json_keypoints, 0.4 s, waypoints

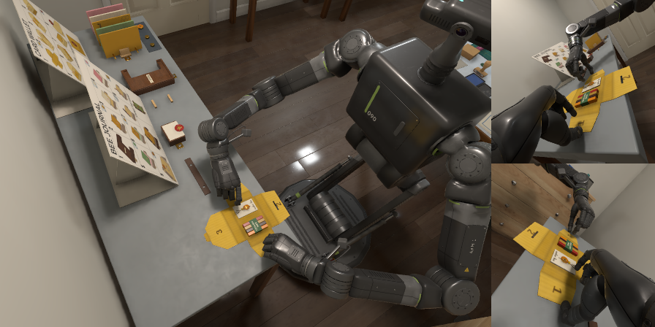R 502 -92 816, 3 23 -97, 10 97 23, 42, tips 15 7 116, 15 84 116, 6 44 74, -10 40 66, -21 39 60. L 476 111 825, 21 -42 -88, -38 79 -47, 11, tips 13 -28 125, 15 -63 125, 6 -44 74, -10 -40 66, -21 -39 60. Base. Camera 755 302 1738, -32 -44 -84, -88 47 9
{"right": {"points": [498.6, -119.3, 932.6, 498.7, -121.6, 808.7, 505.1, -61.6, 823.1], "thumb": [14.9, 7.0, 115.8], "index": [15.4, 84.5, 116.3], "middle": [6.1, 43.7, 73.7], "ring": [-10.0, 40.4, 66.0], "little": [-21.1, 38.7, 59.9]}, "left": {"points": [451.3, 162.0, 930.6, 470.4, 123.6, 817.5, 482.2, 99.1, 832.0], "thumb": [13.0, -27.5, 125.2], "index": [15.3, -63.0, 125.1], "middle": [6.3, -43.6, 74.3], "ring": [-9.6, -39.9, 66.2], "little": [-21.2, -38.7, 59.8]}, "base": [0.0, 0.0, 0.000]}

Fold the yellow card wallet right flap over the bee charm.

{"right": {"points": [498.6, -115.3, 945.8, 498.7, -115.3, 822.3, 504.8, -58.6, 836.2], "thumb": [14.7, 10.7, 115.1], "middle": [6.1, 43.7, 73.8], "little": [-20.8, 38.6, 59.9]}, "left": {"points": [451.6, 157.7, 942.0, 472.8, 114.6, 831.6, 480.4, 98.8, 841.0], "thumb": [16.8, -32.0, 123.5], "index": [15.7, -63.2, 124.9], "middle": [6.2, -43.5, 74.6], "ring": [-10.4, -40.0, 66.6], "little": [-21.0, -38.8, 59.9]}, "base": [0.1, 0.0, 0.000]}
